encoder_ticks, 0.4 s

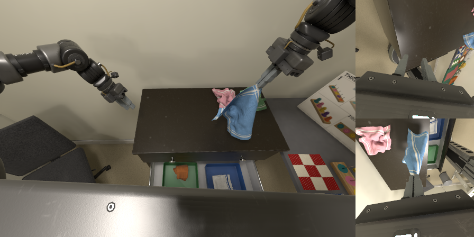R joints 126 45 -113 111 -69 33 58, 480 -264 733, -5 27 -96, -98 -19 0, 2. L joints 89 47 -103 93 -60 24 -55, 516 253 530, -13 -48 -86, -22 -84 50, 35. Torso joints 932. Base. Camera 120 2 1051, 54 2 -84, 4 -100 0
3477,2561,757,3306,1261,2424,2709,2,3055,2578,881,3106,1367,2319,1419,35,932,0,0,2048

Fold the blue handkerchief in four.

3460,2422,809,3331,1296,2380,2935,0,3055,2578,881,3106,1368,2319,1419,35,932,0,0,2048
